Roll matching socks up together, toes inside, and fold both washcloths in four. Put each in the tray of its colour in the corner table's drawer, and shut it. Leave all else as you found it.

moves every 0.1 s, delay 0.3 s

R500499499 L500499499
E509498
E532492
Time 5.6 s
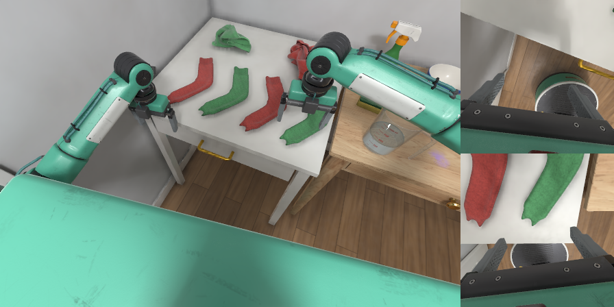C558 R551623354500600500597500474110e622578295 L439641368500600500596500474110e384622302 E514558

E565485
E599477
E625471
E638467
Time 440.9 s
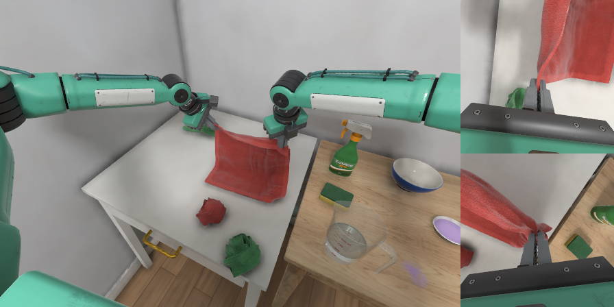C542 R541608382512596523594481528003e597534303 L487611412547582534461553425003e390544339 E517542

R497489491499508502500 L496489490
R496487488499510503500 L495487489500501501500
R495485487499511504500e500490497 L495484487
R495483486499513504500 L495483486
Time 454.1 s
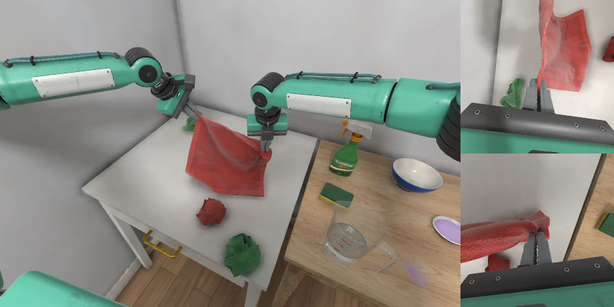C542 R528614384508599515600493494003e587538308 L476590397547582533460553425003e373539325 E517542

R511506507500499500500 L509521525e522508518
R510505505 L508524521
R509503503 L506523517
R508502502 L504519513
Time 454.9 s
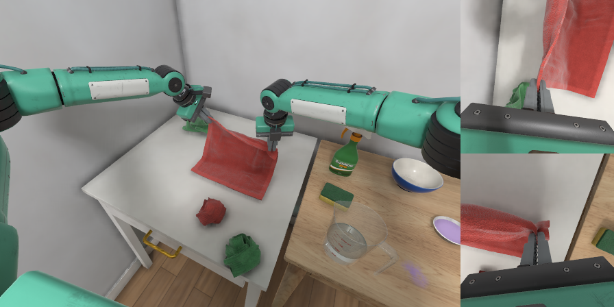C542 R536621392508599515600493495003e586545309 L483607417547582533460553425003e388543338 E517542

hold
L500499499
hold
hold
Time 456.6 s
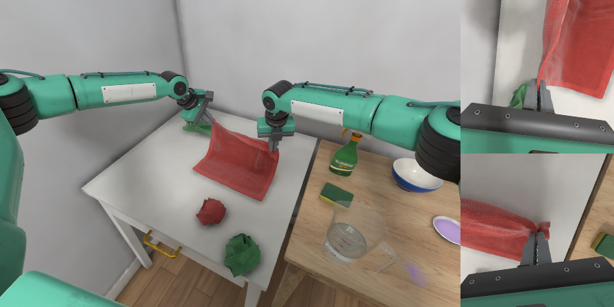C542 R537623394507599514600493497003e585548310 L484613422548582532459553426003e393548341 E517542

R501505503499497500500 L503512511501502500500e515512508
R499506501499496500500 L501514509501502500500e512513506
R496506498498496500500 L498514506500502500500e509513504
R494506492498495500500 L495513497e501511501
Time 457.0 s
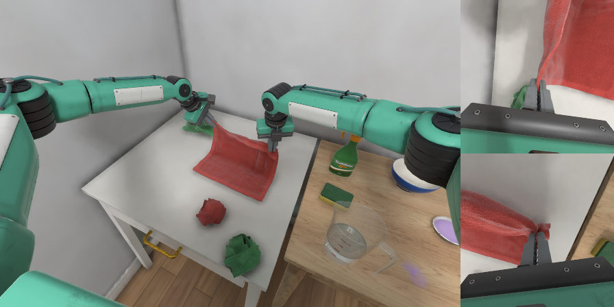C542 R537626396507599513600493501003e582551311 L485619428548582530457552426003e398552344 E517542

R493505487498495500500 L492511489500501500500e493507497
R492504485499496500500 L491507484e489503496
R492504484499496501500 L491506483e489502495
R492505484498496501500 L491508484e489502495
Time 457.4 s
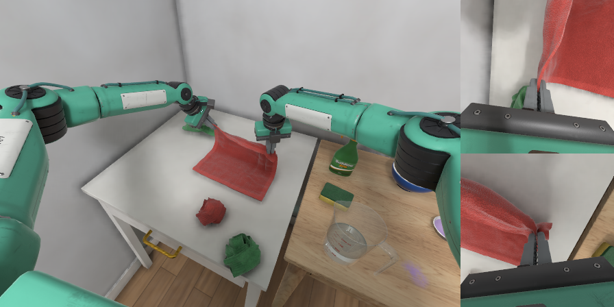C542 R536629396506599511599493508003e580553311 L485625430549582529455552427003e400556345 E517542

R492506485498497500500 L491509485
R492508485499497500500 L492509485
R493508486499497500500 L492510485
R494509486499497501500e500503500 L492511485
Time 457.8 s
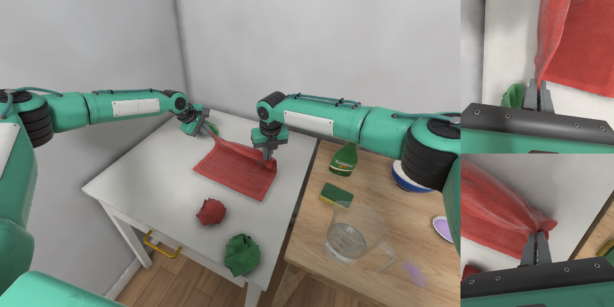C542 R532631390505599509599494514003e583553311 L480630425549582529455553428003e394557342 E517542

R494509487499497501500 L492511485
R494509487499497500500 L493511485
R493510487499497500500 L492511486
R493511488 L493512486
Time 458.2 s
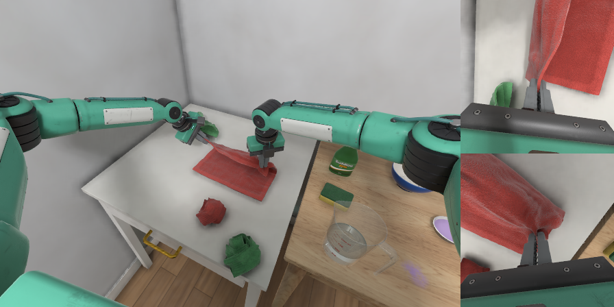C542 R529635385504600508598494518003e584554311 L477634419549582529455553428003e389558339 E517542

R494512488499499500500 L493512487
R494512488 L494512487e497502498
R495512488 L494512488
R496511490 L495510489
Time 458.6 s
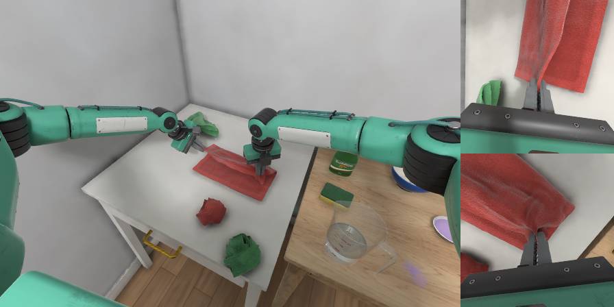C542 R526640380504600507598495521003e584555311 L473639413549582529455553428003e385559337 E517542

R497509492 L495510490
R497506494 L497507493
R498504495 L498504494
R499502497 L499501496
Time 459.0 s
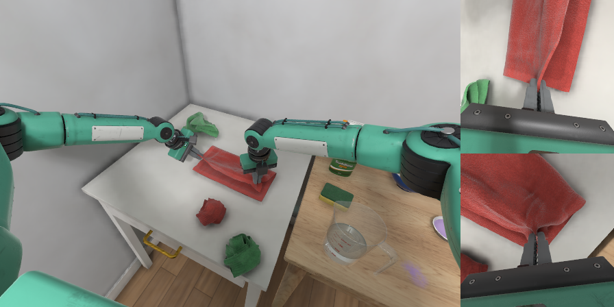C542 R523645376504600506597495522003e584558311 L470645409549582529455553428003e382560335 E517542

hold
hold
hold
E500504
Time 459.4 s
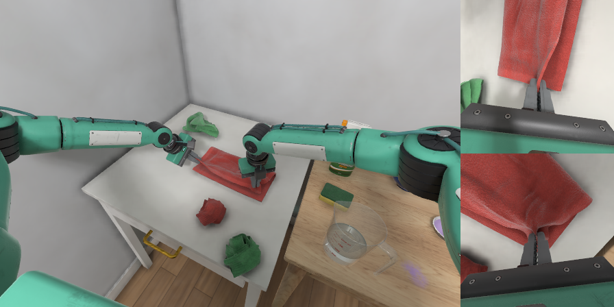C542 R522648374504600506597495522003e584559311 L469648407549582529455553428003e381561334 E517542

E500515
E500525
E500525
hold
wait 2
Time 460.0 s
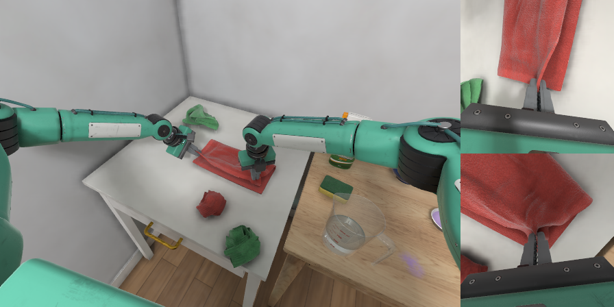C545 R522647375504600506597495522003e584558312 L469647408549582529455553428003e381560335 E517545

hold
hold
hold
hold
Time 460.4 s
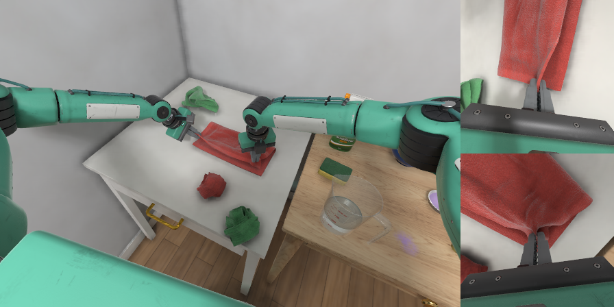C548 R522646376504600506597495522003e584557312 L469646408549582529455553428003e381559335 E517548

R500500497 L500500498
R499502496 L500501497
R499504494 L499503496
R498505493 L498504495
R498505493 L498504494
R498505493e498502500 L498504494
R498504494e498502500 L499503495
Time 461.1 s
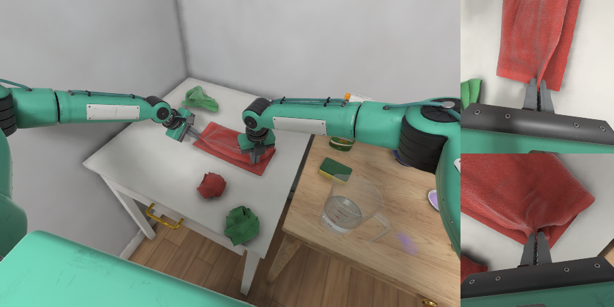C548 R521647375504600506597495522003e584558312 L469647408549582529455553428003e381560335 E517548

R499502496e498501500 L499502496
R500501497500499501500
hold
R501499498500500500500
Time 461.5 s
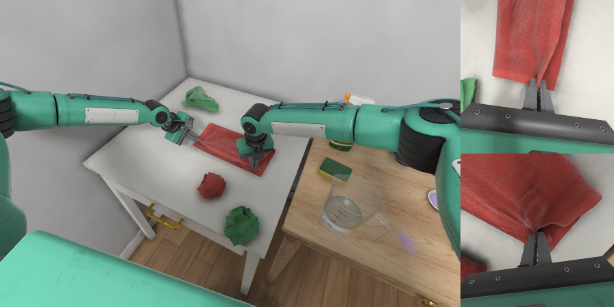C548 R520649372504600506597495522003e584558312 L468649406549582529455553428003e380560335 E517548

hold
R500499499
hold
R500501499
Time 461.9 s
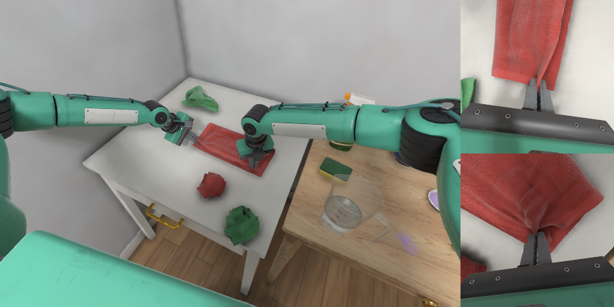C548 R520650372503600506597495522003e584558312 L468649406549582529455553428003e380560334 E517548

R500503499
hold
hold
hold
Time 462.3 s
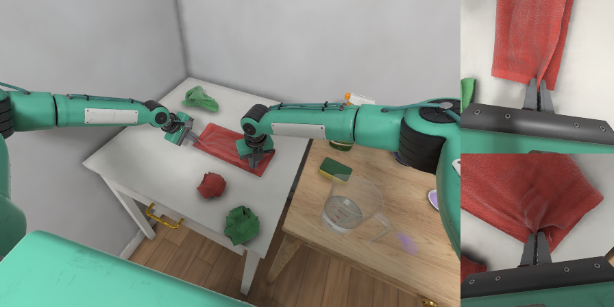C548 R520650372504600506597495522003e584558312 L468649406549582529455553428003e380560334 E517548

R502500498500500500537
R504500497
R506499496
R506499496
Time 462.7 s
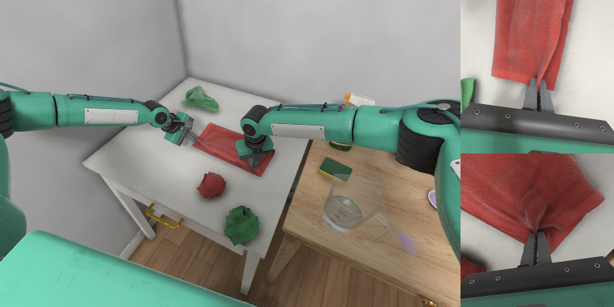C548 R520650372504600506597495522003e583559313 L468649406549582529455553428003e380560335 E517548

R505500496
R504500497
hold
hold
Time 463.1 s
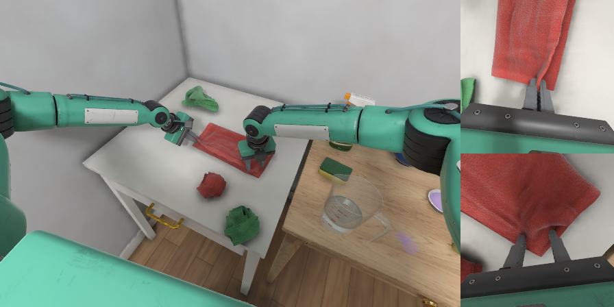C548 R522650371504600506597495522040e585558312 L468649406549582529455553428003e380560335 E517548

hold
R502499498 L501499499501500501510
L500498498
L499498496
L496498494
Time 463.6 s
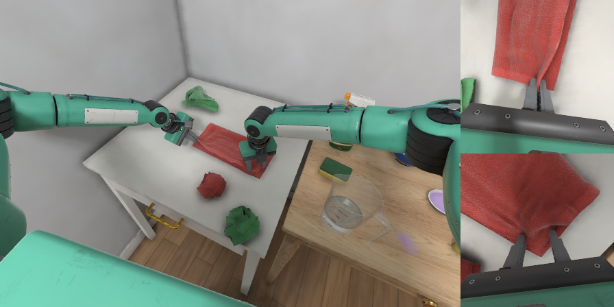C548 R523650370504600506597495522040e586558312 L468649406549582529455553428003e380560335 E517548

R501498499 L495498492
R501497499 L493499491
R501495499 L492498489
R500492499 L491497489e493498494
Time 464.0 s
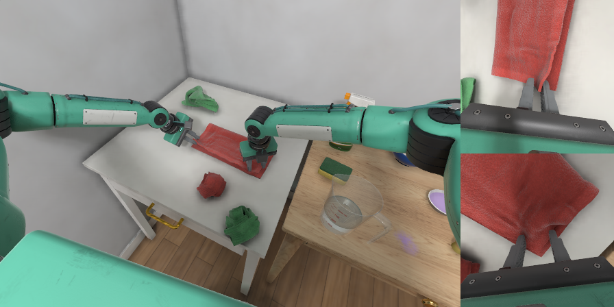C548 R523650370504600506597495522040e587558312 L467649405549582530455553428013e379560334 E517548

R500486499 L491495489e493496494
R500481498 L491493490
R501476498 L492487492
R501471499 L493479494
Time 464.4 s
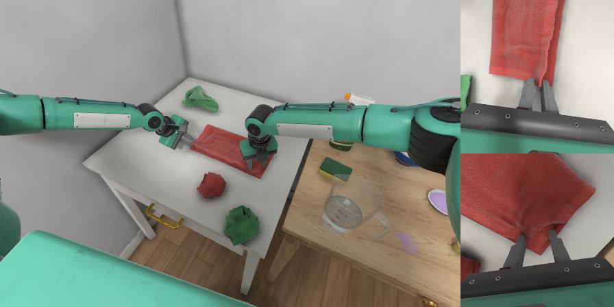C548 R523649370504600506597495522040e587557312 L463649401549582530455553428013e375559331 E517548

R500467499e501482499 L495471497
R500468499e500482499 L497468499
R501479499 L499478500
R501492499
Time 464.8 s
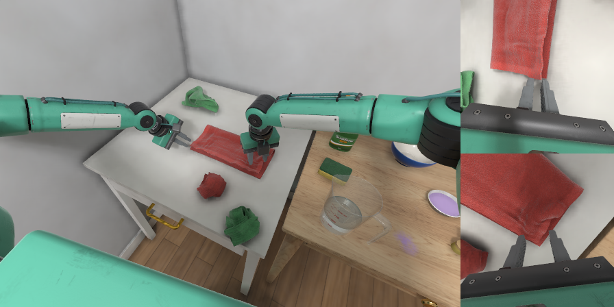C548 R523639370504600506597495522040e589552311 L459644398549582530455553428013e370557326 E517548

hold
hold
hold
hold
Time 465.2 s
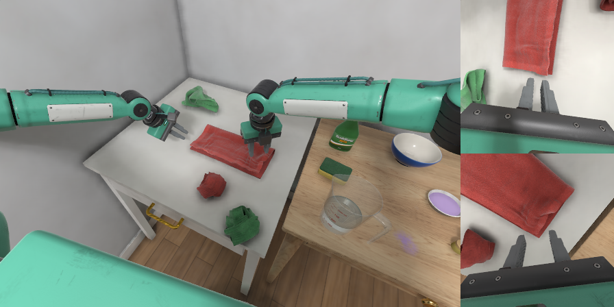C548 R523630370504600506597495522040e590546311 L458635398549582530455553428013e368555324 E517548

R501493498501500500492 L499496500501500502537
R502486497 L497493503502501505500
R503478496 L496489505502501508500
R504472496 L494487507503501511500
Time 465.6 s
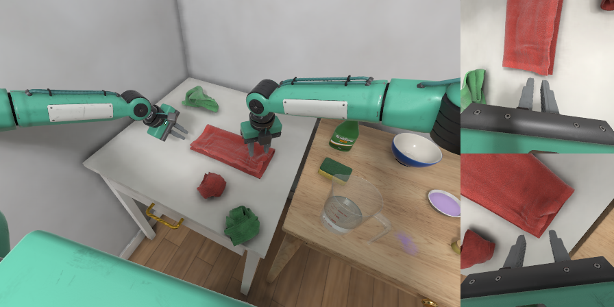C548 R523630370504600506597495522040e590546310 L458635398549582530455553428013e368555324 E517548

R505464495e505480495 L492484510504501514500e510486510
R506459494e506476494 L490482511504501516500e513484510
R506459494502501500500e507478493 L488482511505500517500e512485511
R505464495504501501500e509481492 L485485511505499518500
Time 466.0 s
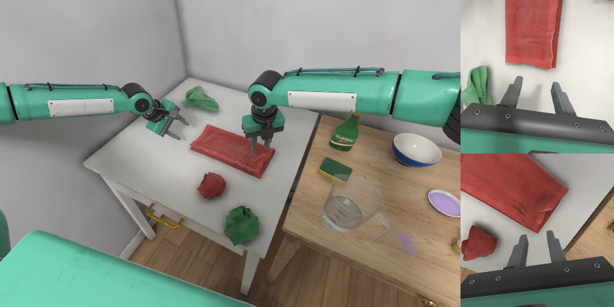C548 R524622369504600507597495522032e592542309 L456632401540586532448550431050e369552325 E517548

R504471496507502502500 L482491510505497517500
R503477497509503503500 L478495509505494516500
R503480498511503503500 L476497508506493516500
R502480498512504503500 L476498507506493516500
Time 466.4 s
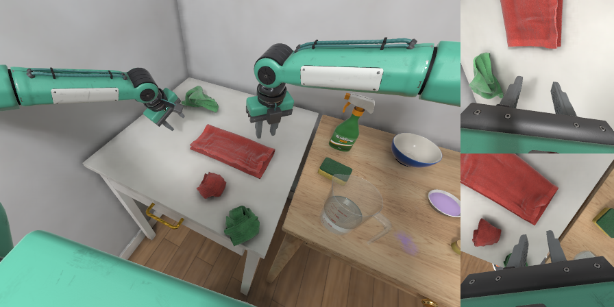C548 R526606367504599510598495521032e596531305 L451625406519591538437541434050e373546329 E517548

R502480498512504503500 L476498507506493516500
R502481498511503503500 L477497507505492516500
R503481498511503503500e509486490 L477497507505492516500e510504509
R503481498512504503500 L477496507506493516500
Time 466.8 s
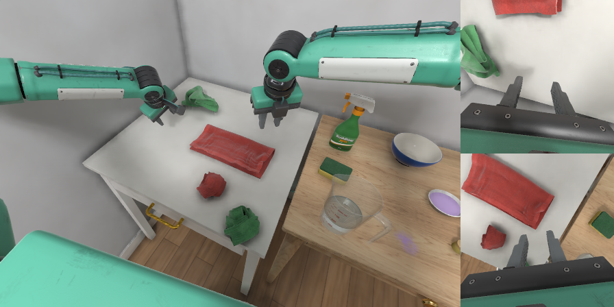C548 R527597367501597525599495516032e602525301 L441624410494589546435531431050e376543331 E517548

R503480498512504502500 L476497506506493516500
R503481497511503502500 L477496506505493515500e511506509
R503483498510503503500 L481496505505494513500e509511508
R503486498509503502500 L484497504504495511500e508510507
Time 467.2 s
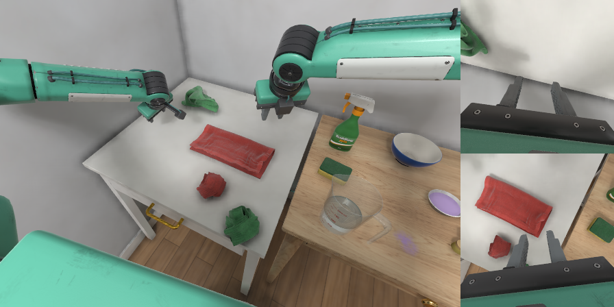C548 R528589367499591541599497510032e606519296 L431624414469580551436522426050e380544334 E517548

R502488498507502501500 L488497503503496509500
R502492498504501501500 L491497501502497506500
R501495498502501501500 L496498500
L499499499501500501500
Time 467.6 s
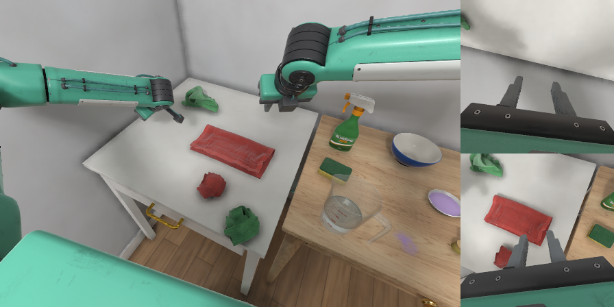C548 R528582366498584554600499505032e609515292 L422623417450569552440515422050e382547336 E517548

hold
hold
L501498499 B500500499
B500500491
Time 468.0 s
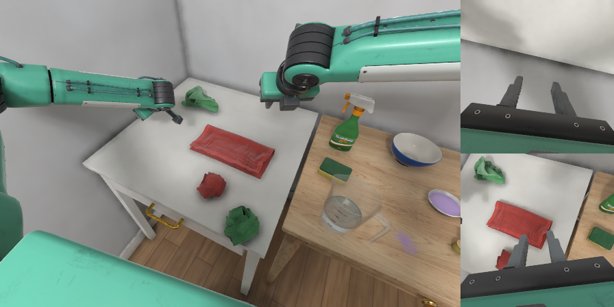C548 R529580366498582558600500503032e610514291 L420623418445565552441514421050e384547337 E517548

B500500475
B500500458
B500500445
B500500437
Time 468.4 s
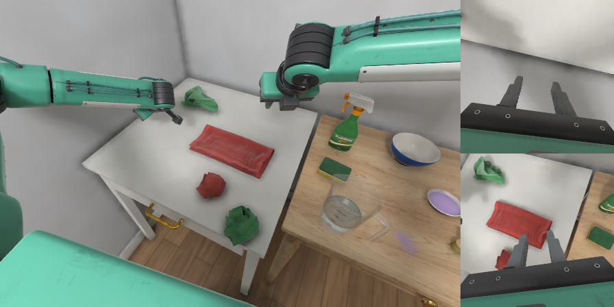C548 R529580366499582558600500503032e610514291 L420623418445565553441514421050e384547337 E517548

B500500433
B500500436
B500500444
B500500456
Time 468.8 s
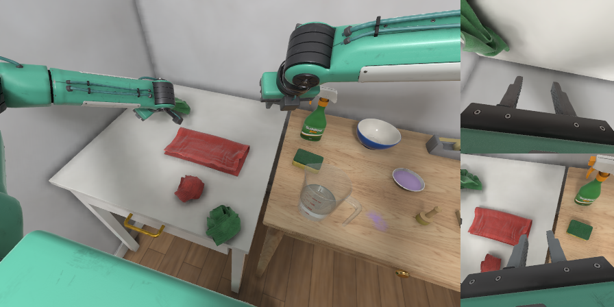C548 R529580366499582558600500503032e610514291 L420623418445565553441514421050e384547337 E517548

B500500472
hold
hold
L499499499500500500500
